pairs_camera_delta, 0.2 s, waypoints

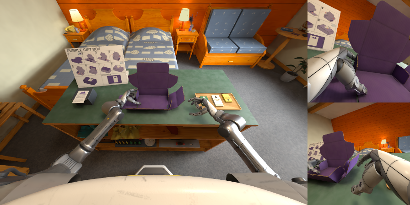R 240 31 661, -74 16 65, 6 -95 30, 43, tips 12 9 134, 25 92 135, 6 44 69, -11 79 131. L -111 -42 781, 82 11 55, 14 91 -40, 65, tips 10 0 135, 15 -115 133, 7 -47 79, -11 -44 70. Base. Head 0 52. Camera 629, 0 -61 -80

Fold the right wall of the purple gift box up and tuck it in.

R: position x=-39 y=+6 z=+11 rotation rx=+2.0 ry=-3.0 rz=+8.1 grip=-1 thumb thumb_x=+1 thumb_y=+0 thumb_z=+0 middle middle_x=+0 middle_y=+0 middle_z=+0 ring ring_x=+0 ring_y=+0 ring_z=+0 | L: position x=+2 y=+6 z=+8 rotation rx=+2.0 ry=-0.7 rz=+0.4 grip=+3 thumb thumb_x=-1 thumb_y=+5 thumb_z=-1 index index_x=+2 index_y=+4 index_z=+1 middle middle_x=+0 middle_y=+0 middle_z=+0 ring ring_x=+0 ring_y=+0 ring_z=+0 | base forward=+0 left=+0 turn_left=+0.0
